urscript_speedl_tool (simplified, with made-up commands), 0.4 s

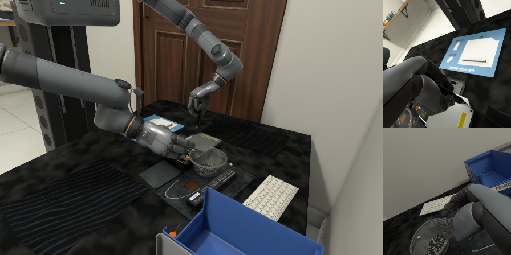R 8 333 573, 72 50 48, 55 -1 -83, 8, tips 17 29 123, 25 63 125, 6 44 75, -13 40 66. L 52 350 858, -1 100 -3, 96 1 27, 8, tips 16 -34 123, 24 -58 124, 6 -59 124, -14 -43 56. Base. Camera 960, 3 44 90, 100 -7 0

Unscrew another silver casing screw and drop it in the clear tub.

right: speedl(in_tool([0.000, 0.000, 0.000, 0.00, 0.00, 0.00]), a=5)
right: rq_move(233)
right: set_thumb([0.000, 0.000, 0.000])
right: set_index([0.000, 0.000, 0.000])
right: set_middle([0.000, 0.000, 0.000])
right: set_ring([0.000, 0.000, 0.000])
left: speedl(in_tool([-0.008, -0.012, -0.001, -0.09, -0.03, -2.06]), a=5)
left: rq_move(255)
left: set_thumb([0.000, 0.000, 0.000])
left: set_index([0.000, 0.000, 0.000])
left: set_middle([0.000, 0.000, 0.000])
left: set_ring([0.000, 0.000, 0.000])
set_base([0.000, 0.000, 0.000])
